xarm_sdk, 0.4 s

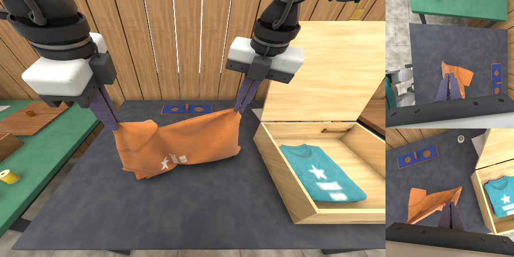R 476 -139 1079, 26 0 -97, -39 -91 -11, 3. L 391 193 1089, 21 15 -97, 97 10 23, 4. Base. Head 0 42. Camera 154 0 1287, 74 0 -67, 0 -100 0
right.set_servo_cartesian([476.4, -139.1, 1079.1, -173.7, -13.5, -24.8])
right.set_gripper_position(21)
left.set_servo_cartesian([391.5, 192.6, 1089.5, 166.7, -6.9, 97.3])
left.set_gripper_position(29)
base.move(0.0, 0.0, 0.0)
head.move(0.0, 42.1)

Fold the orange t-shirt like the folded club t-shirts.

right.set_servo_cartesian([457.0, -139.3, 1063.2, -175.5, -11.3, -20.7])
right.set_gripper_position(0)
left.set_servo_cartesian([374.3, 193.7, 1071.5, 169.5, -5.9, 95.6])
left.set_gripper_position(44)
head.move(0.1, 42.1)
